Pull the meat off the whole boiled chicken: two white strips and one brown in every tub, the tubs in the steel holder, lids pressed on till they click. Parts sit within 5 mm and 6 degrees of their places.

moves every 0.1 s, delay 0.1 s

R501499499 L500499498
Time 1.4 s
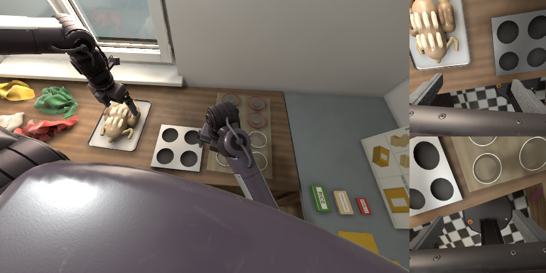C562 R511649314500600500594500467110e548621236 L421637351500600500594500467110e388529296

hold
Re505499505
Re509499507
R501500498e509499508
Re505499506
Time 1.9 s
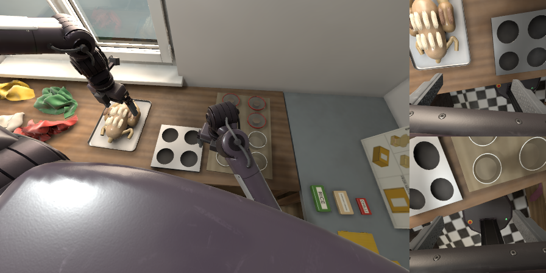C562 R511649314500600500594500467110e552621237 L421637351500600500594500467110e388529296

hold
hold
hold
B499504501
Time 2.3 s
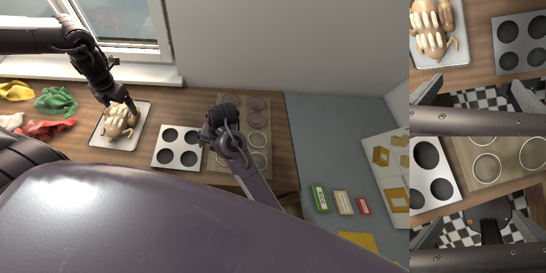C562 R511649314500600500594500467110e552621238 L421637350500600500594500467110e388529295

B498512503
B497522506
L497500499 B496531509
B494539511
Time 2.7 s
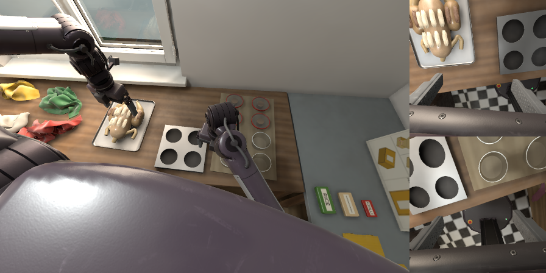C562 R510649314500600500594500467110e550621239 L420637351500600500594500467110e386529296

B493545512
B492548513
B492548513
B493546513
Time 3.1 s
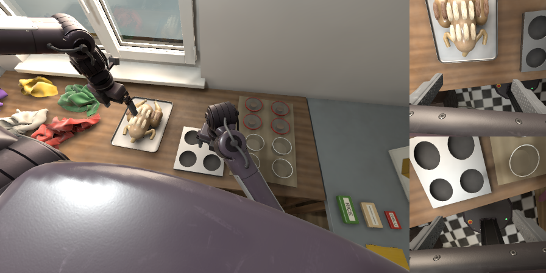C563 R511649314500600500594500467110e553621238 L421638350500600500594500467110e389529295

B494542512
B495536510
B496528507
B497518505
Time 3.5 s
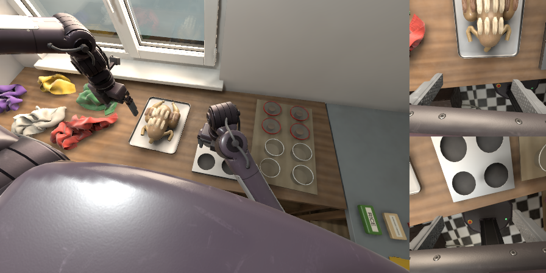C563 R512649314500600500594500467110e555621237 L422637350500600500594500467110e391529295

B499507502
hold
hold
hold
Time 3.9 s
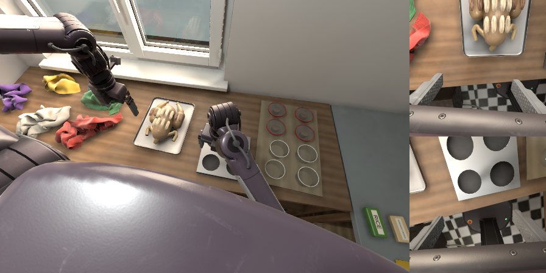C562 R512649314500600500594500467110e553621237 L422637350500600500594500466110e389529296

hold
hold
hold
hold
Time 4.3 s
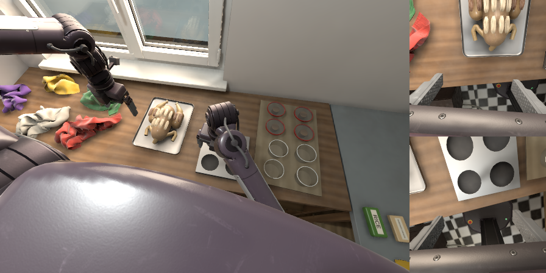C563 R511649314500600500594500467110e552621238 L421637351500600500594500467110e388529295

hold
R502499498
hold
L498499499500499499500
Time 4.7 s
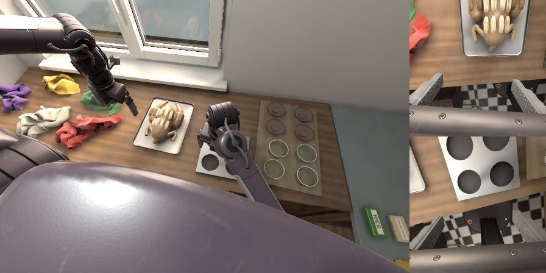C562 R511649314500600500594500467110e552621238 L421637351500600500594500467110e388529296

L497500499500497499500
L496500498501496499500
L496499498501495498500
L497499498501494497500e496504495
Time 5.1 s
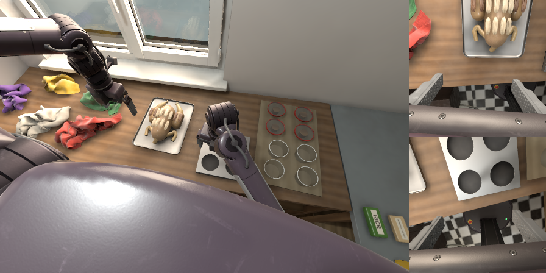C563 R511649314500600500594500467110e552621238 L419638351502600500596498471110e387530294

L496500498501493497500
R501500499 L497502498500493496500
L498503498500492495500
L499504499500491494500
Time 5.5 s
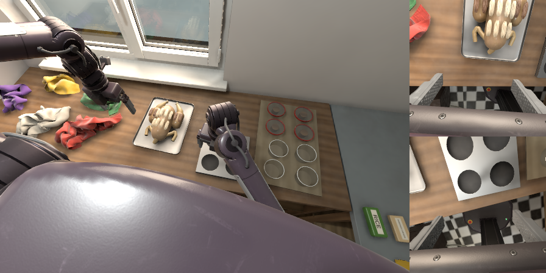C562 R511649314500600500594500467110e552621238 L418639351509600501598492483110e383535290

L501505499500491494500
L505506498500491493500e494518493
L509507497500490492500e494521492
L514508498499491491500e495524494
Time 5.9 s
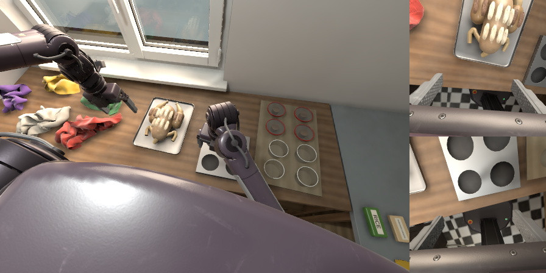C562 R511649314500600500594500467110e552621238 L419642351518598503598482495110e382540287

Re499500503 L519510499498492490500e497528497
Re499499504 L524510500498493490500e499531499
L529509501498493490500e501529501
L536508503498495489500e505531507
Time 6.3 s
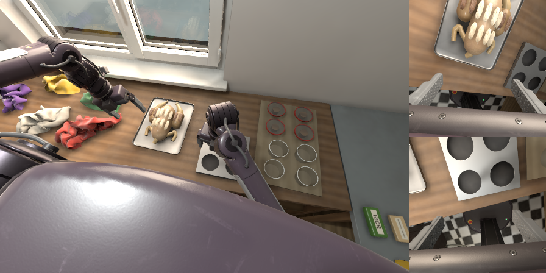C562 R511649314500600500594500467110e552621238 L428646352532595503594468508110e380550286

L541507504497496489500e508530510
L546505504497498490500e511529513
L548503504497500491500e514526517
L547502501497503492500e516521519
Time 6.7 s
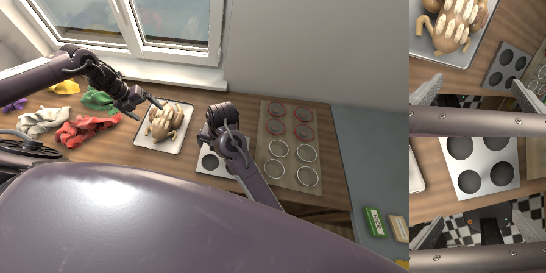C562 R511649314500600500594500467110e552621238 L447649354546589500588454514110e383562289

L543502496497507495500e518517521
L537503492497512498500e520513523
L532502490498515500500e521508525
L528500489499516502500e522504526
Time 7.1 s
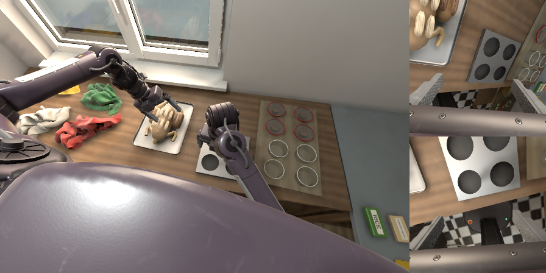C562 R511649314500600500594500467110e552621238 L466651352551585488586449502110e393570301

L524498491499516504500e524500527
L519497493499516505500e525496527
L514498497500514507500e525491526
L509500501501512509500e525489524
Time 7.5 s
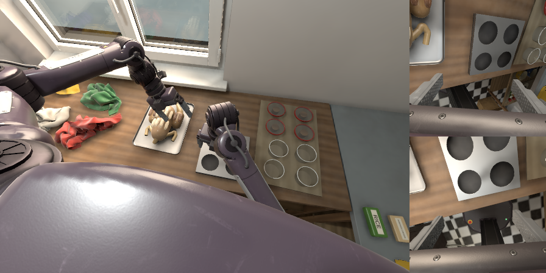C563 R510649314500600500594500467110e552621238 L474651350542588477588454484110e400569309

L503501506502509511500e525487522
L497502511503506513500e525485520
L492501515505504514500e524482519
L488499518506502514500e522480517
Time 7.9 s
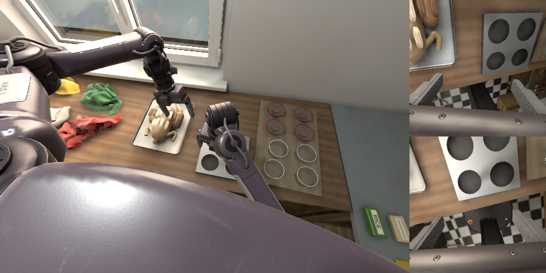C563 R510649314500600500594500467110e552621238 L473652355520595477592474471110e412561320

L485496521507501514500e521480514
L483494523507500514500e521482512
L481492525508499513500e519481511
L480490525508498513500e518482508
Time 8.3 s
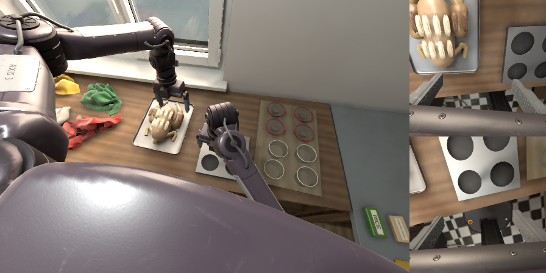C563 R510649314500600500594500467110e552621238 L466650364502599485595493469110e418554324

L480488525508497512500e517483507
L481487523508498510500e514483505
L482486521508498509500e513485504
L484486518507498508500e511488503
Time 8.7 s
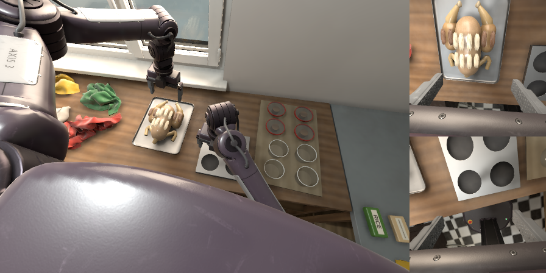C563 R510649314500600500594500467110e552621238 L457645377484599498595515474110e424545327

L486488515506498507500e511493503
L490489512505498506500e509494502
L492490509504499504500e508493502
L495494505503499502500
